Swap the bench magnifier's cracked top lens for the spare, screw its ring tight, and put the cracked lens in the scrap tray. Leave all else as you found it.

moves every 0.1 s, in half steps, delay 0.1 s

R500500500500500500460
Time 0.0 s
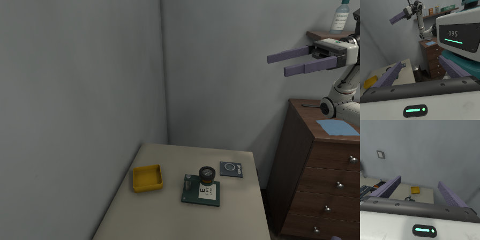C531 R569544399403524505506503600128e650594429 L573583287537522590591508460128e589622195

R493500499498498501460
R483502497494494501460
R465506492487486502464
R444508485480476505500
R424516477475466508500
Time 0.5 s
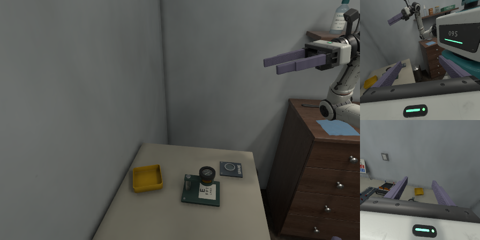C531 R561545397403522492495512599084e649597428 L573583287537522590591508460128e589622195

R414526469472456507500
R410536462474452506500
R413544458478450506500
R423550462487452504500
R434554465496458502500
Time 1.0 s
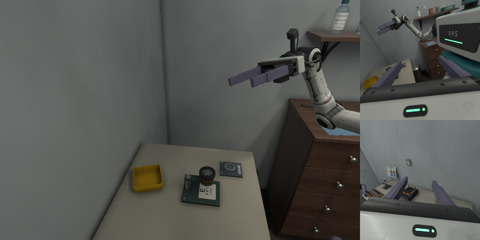C531 R538556387416513448453531583084e646603426 L573583287537522590591508460128e589622195

R444556467504464498500e471466510
R453558472512472492500
R459562480519476489500
R464568480524478486500
R466580481533484477500
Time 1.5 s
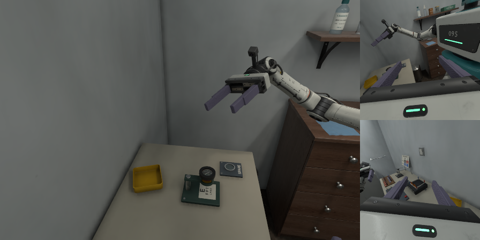C531 R525573380435526429434527570084e632596427 L573583287537522590591508460128e589622195

R471588485543488470500
R480584492548494466500
R488580497546500462500
R493572504545506460500
R498568505545508460500
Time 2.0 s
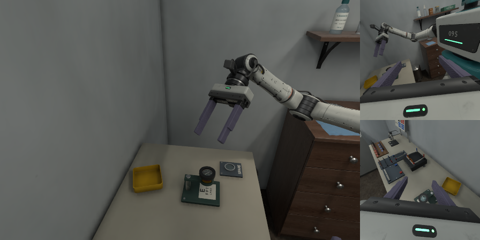C531 R520596378455572447438517577084e612590421 L573583287537522590591508460128e589622195

R502564508543510461500
R505562511541512460500
R510560511540512458500e443464461
R509556509538514459500e450454462
R509548509533514466500e459458466
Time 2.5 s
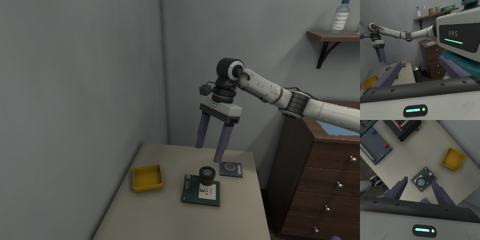C531 R521612380484598484452506588084e596580410 L573583287537522590591508460128e590622195

R509542509526512472500e467466469 Le498500501
R507530505517508480500e474478475
R504516503510504488500e485490483
R503508501505502496500e492494493
R500502500
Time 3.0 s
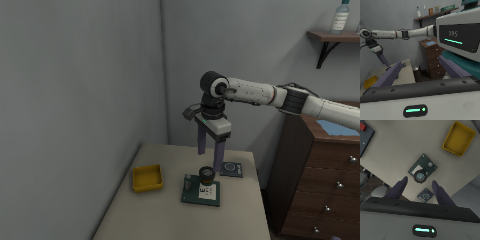C531 R523619382500600500459500591084e591575404 L573583287537522590591508460128e589622195

hold
hold
hold
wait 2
R499508498500500500488
R497518499e504500503
